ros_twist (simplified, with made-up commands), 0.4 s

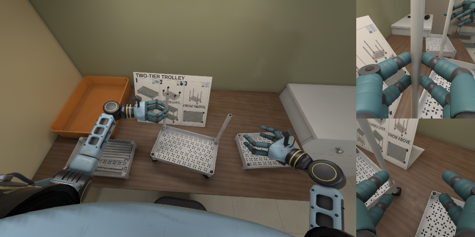R 417 -260 244, 71 49 -50, 57 -82 1, 70, tips 19 -43 131, 19 43 131, -19 43 131, -19 -43 131. L 496 124 237, 25 -96 -15, -97 -26 1, 8, tips 18 13 131, 19 -12 131, -19 -12 131, -19 12 131. Base. Head 8 56. Camera 122 10 749, 55 8 -83, 14 -99 0

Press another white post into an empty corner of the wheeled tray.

right_twist: {linear: {x: 0.000, y: 0.000, z: 0.000}, angular: {x: 0.00, y: 0.00, z: 0.00}}
right_gripper: {position: 0.070}
right_thumb: {thumb_x: 0.000, thumb_y: 0.000, thumb_z: 0.000}
right_index: {index_x: 0.000, index_y: 0.000, index_z: 0.000}
right_middle: {middle_x: 0.000, middle_y: 0.000, middle_z: 0.000}
right_ring: {ring_x: 0.000, ring_y: 0.000, ring_z: 0.000}
left_twist: {linear: {x: 0.000, y: 0.002, z: -0.008}, angular: {x: 0.00, y: 0.00, z: -0.02}}
left_gripper: {position: 0.000}
left_thumb: {thumb_x: 0.000, thumb_y: 0.000, thumb_z: 0.000}
left_index: {index_x: 0.000, index_y: 0.000, index_z: 0.000}
left_middle: {middle_x: 0.000, middle_y: 0.000, middle_z: 0.000}
left_ring: {ring_x: 0.000, ring_y: 0.000, ring_z: 0.000}
cmd_vel: {linear: {x: 0.000, y: 0.000}, angular: {z: 0.000}}
head: {pan: 0.00, tilt: 0.00}
